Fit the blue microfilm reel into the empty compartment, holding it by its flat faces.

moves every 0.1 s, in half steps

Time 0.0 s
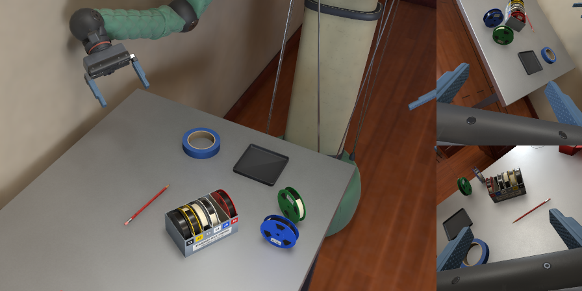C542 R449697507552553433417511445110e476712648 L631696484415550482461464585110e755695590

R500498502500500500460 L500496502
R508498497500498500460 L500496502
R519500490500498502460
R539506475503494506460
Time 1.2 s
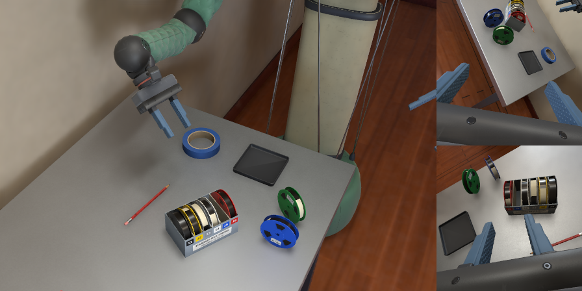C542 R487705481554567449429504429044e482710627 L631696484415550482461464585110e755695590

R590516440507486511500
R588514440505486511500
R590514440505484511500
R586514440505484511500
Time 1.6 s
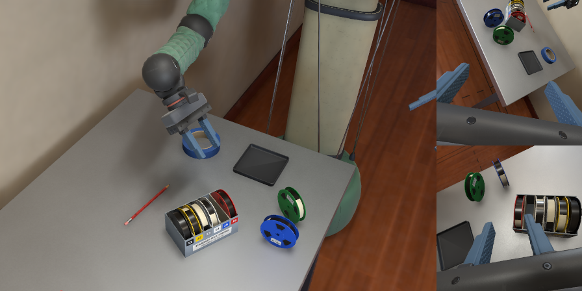C542 R505708467554574459437502422044e488707612 L631696484415550482461464585110e755695590

R588516440505486511500
R586518442505486511500
R586520442505486511500
R582522444505486511500
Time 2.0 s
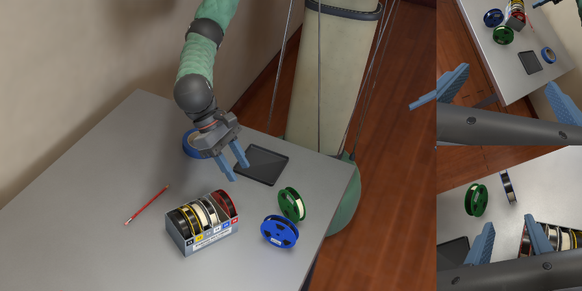C542 R523713455551579467446501416044e495703597 L631696484415550482461464585110e755695590

R584528444505486511500
R571532452505488511500
R556536463503490508500
R534532480503492506500
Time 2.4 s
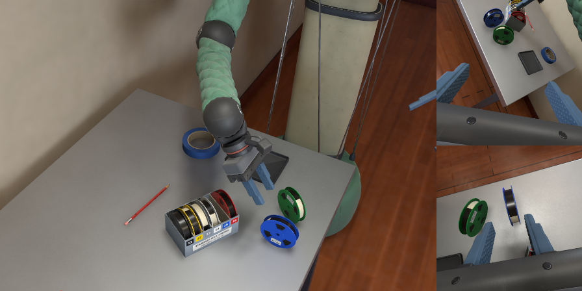C542 R537721445548584475453500412044e504698585 L631696484415550482461464585110e755695590

R519524492
R504510498500498502500
R500502502
hold
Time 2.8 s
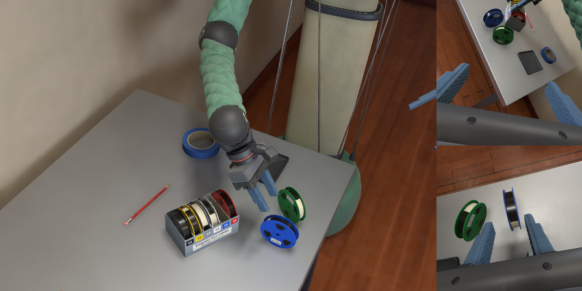C542 R539723444548585476455500411044e506697583 L631696484415550482461464585110e755695590

hold
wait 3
R496494504
R497494506
hold
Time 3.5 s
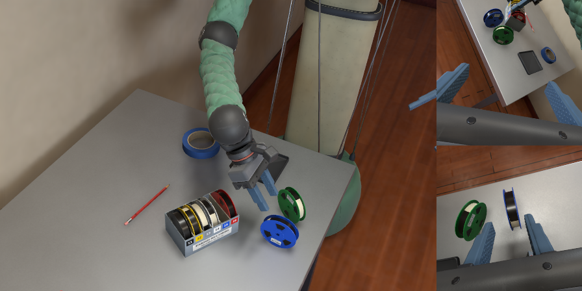C542 R538723445548585476454500411044e506697583 L631696484415550482461464585110e755695590

R498496504
hold
hold
R500504500
R504514496e506488483
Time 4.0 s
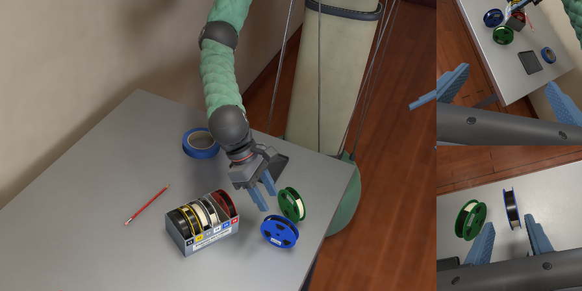C542 R538723445548585476454500411044e506697583 L631696484415550482461464585110e755695590

R507530491
R509542489
R511544493
R510536497
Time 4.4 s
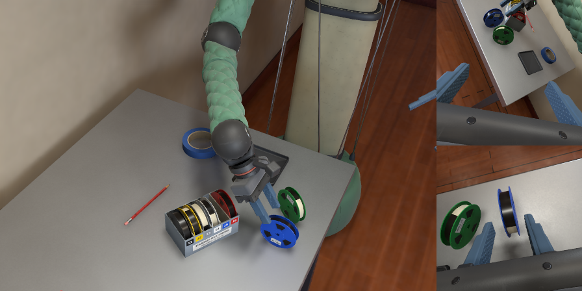C542 R541732442548584476455500411044e508697582 L631696484415550482461464585110e755695590

R504522500
R500512502
hold
hold
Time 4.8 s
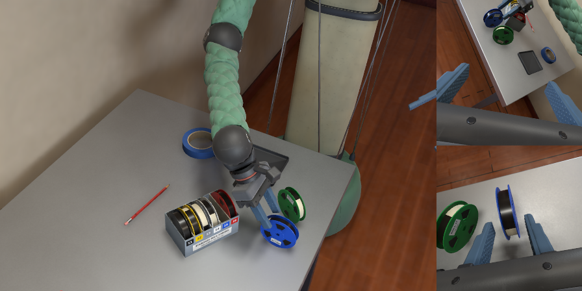C542 R541735442548585476455500411044e510698582 L631696484415550482461464585110e755695590

R498496502500500500470
hold
hold
hold
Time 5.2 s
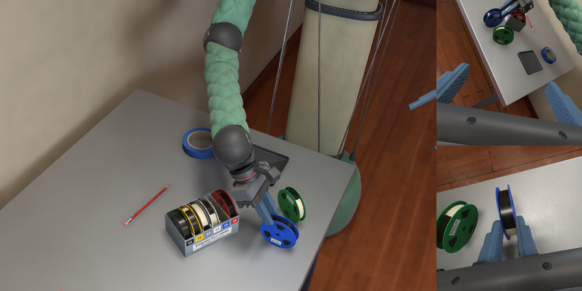C542 R541735442548585476455500411020e510697582 L631696484415550482461464585110e755695590

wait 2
R498496502498500500493
R498496502498500500504
R500496502500500500500
hold
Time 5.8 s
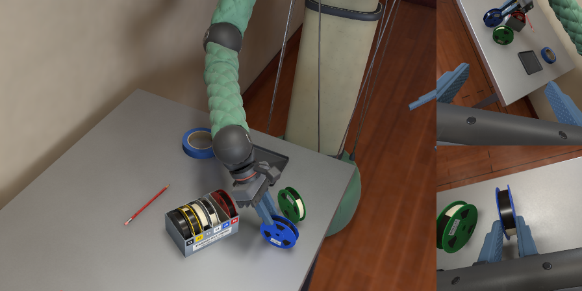C542 R541735442547585476455500411020e510697582 L631696484415550482461464585110e755695590

hold
hold
hold
R498484504
R498466504500502500500
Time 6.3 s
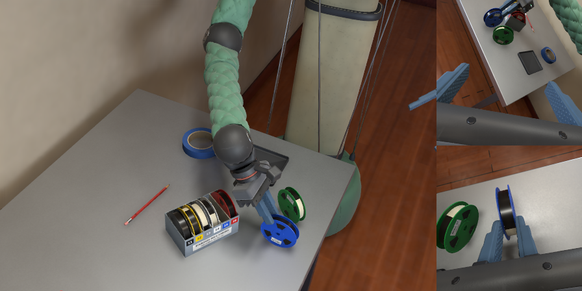C542 R541734442547585476454500411020e510697582 L631696484415550482461464585110e755695590

R498434504500510500500
R497410508500520500500
R485396514500524500500e484494500
R470394518500526500500e476492503
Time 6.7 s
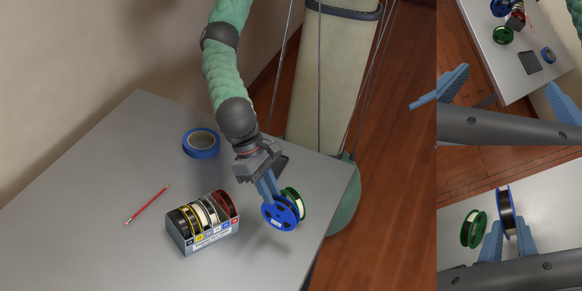C542 R539716443543585470443500418020e507698583 L631696484415550482461464585110e755695590

R446408524500526500500e469492510
R425428533500528500500
R408458539500528498500
R400480542500528498500
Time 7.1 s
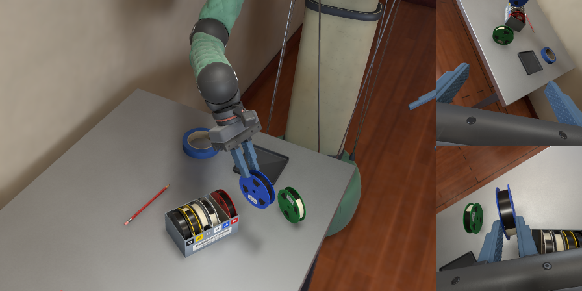C542 R524704450537585462428500431020e499699589 L631696484415550482461464585110e755695590

R400496542500526500500
R406500539500524500500e464508538
R425510533500520500500e471504529
R442516525500514500500
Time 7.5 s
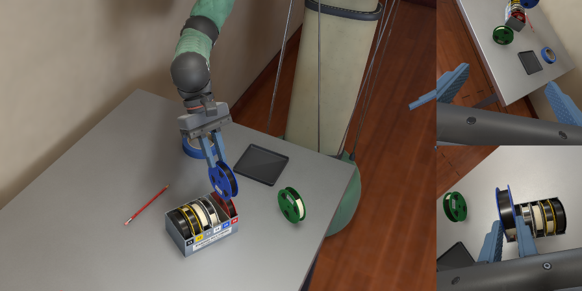C542 R506705456530585457418500443020e492701599 L631696484415550482461464585110e755695590

R470518516500508500500
R487516508
hold
hold
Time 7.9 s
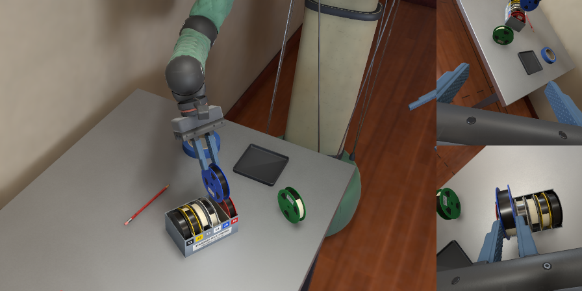C542 R504709457529585456416500445020e491703601 L631696484415550482461464585110e755695590

R498496502
hold
R498498502
R500510502
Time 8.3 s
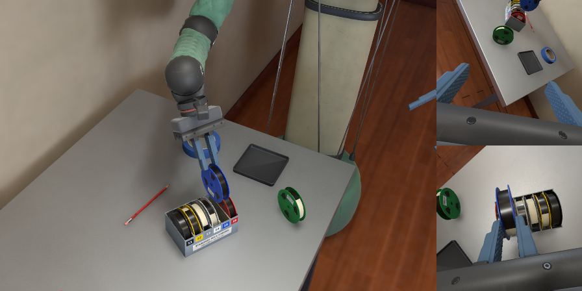C542 R503709457529585456416500445020e491703601 L631696484415550482461464585110e755695590

R502522502500502500500
R502536502
R500538502
R498538502
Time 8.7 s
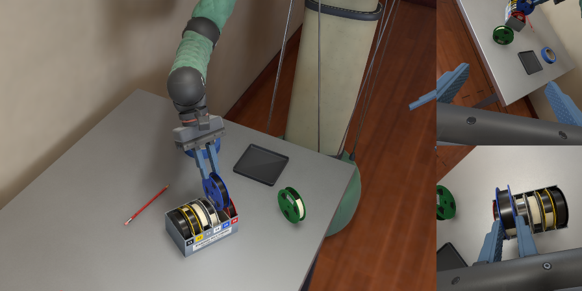C542 R504717457529585456416500446020e493705603 L631696484415550482461464585110e755695590

R496530502
R498526502
R498522504
R498522504
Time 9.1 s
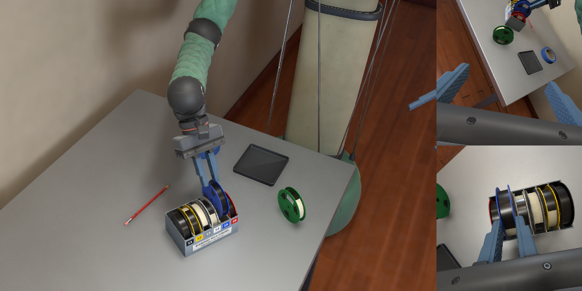C542 R504722457529585456416500446020e494706604 L631696484415550482461464585110e755695590

R498524504
R500526502
R500524502e501498494
R498524502
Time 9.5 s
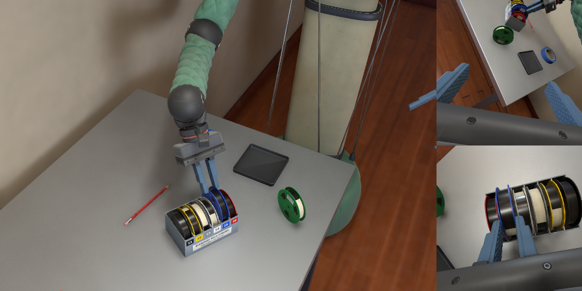C542 R504728457528585456416500446020e495707605 L631696484415550482461464585110e755695590

R496520502
R498518504
R498510504
R498504502
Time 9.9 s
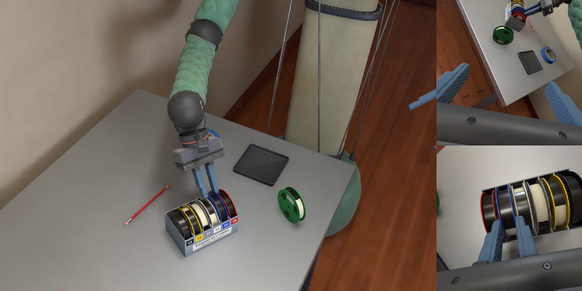C542 R504732457529585456416500446020e495708606 L631696484415550482461464585110e755695590

hold
R500496502
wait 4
R500496502
hold
hold
hold
R498496502500500500525
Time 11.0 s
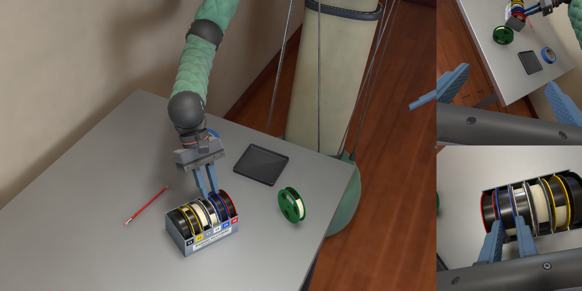C542 R504732457528585456416500446020e495708606 L631696484415550482461464585110e755695590

hold
hold
R500498504
R498490504
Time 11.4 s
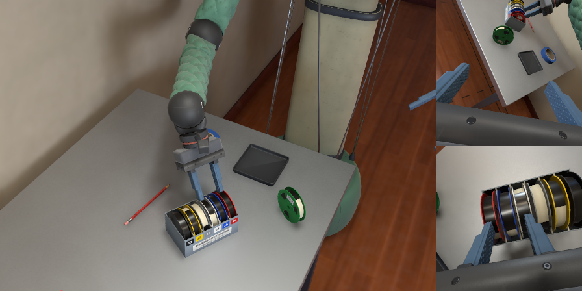C542 R504732457528585456416500446045e495708606 L631696484415550482461464585110e755695590

R497476506
R493450511
R492424515
R490410515
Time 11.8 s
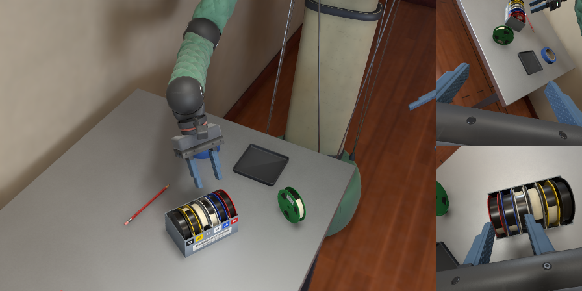C542 R503723458528585456416500446045e493707606 L631696484415550482461464585110e755695590

R492418515e480478484
R493436513
R495456509
R496474504
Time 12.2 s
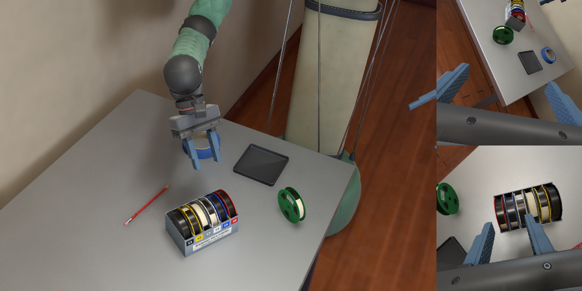C542 R502709460528585456416500446045e490704605 L631696484415550482461464585110e755695590

hold
hold
hold
hold
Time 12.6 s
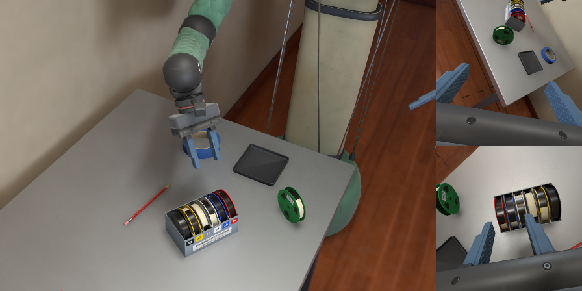C542 R502709460528585456416500446045e490704604 L631696484415550482461464585110e755695590

R498496504
hold
hold
hold
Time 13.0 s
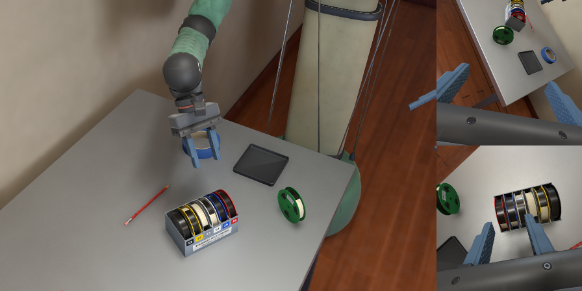C542 R502709461528585456416500446045e490704604 L631696484415550482461464585110e755695590

done
